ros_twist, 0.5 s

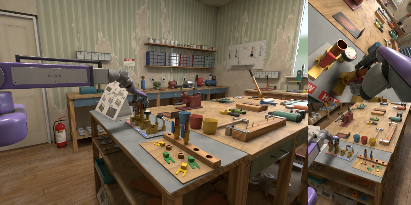R 700 25 109, -3 -11 -99, 98 -18 -1, 33, tips 15 23 122, 24 70 123, 6 71 123, -8 28 65, -17 31 57. Base. Camera 167 -767 323, 62 77 -18, 78 -63 0

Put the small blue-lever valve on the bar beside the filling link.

twist: {linear: {x: -0.008, y: -0.092, z: 0.098}, angular: {x: 0.02, y: 0.00, z: 0.02}}
gripper: {position: 0.046}
thumb: {thumb_x: 0.000, thumb_y: -0.008, thumb_z: 0.000}
index: {index_x: 0.000, index_y: 0.013, index_z: 0.000}
middle: {middle_x: 0.000, middle_y: 0.010, middle_z: 0.000}
ring: {ring_x: -0.002, ring_y: 0.006, ring_z: 0.025}
little: {little_x: -0.003, little_y: 0.002, little_z: 0.020}
cmd_vel: {linear: {x: 0.000, y: 0.000}, angular: {z: 0.000}}
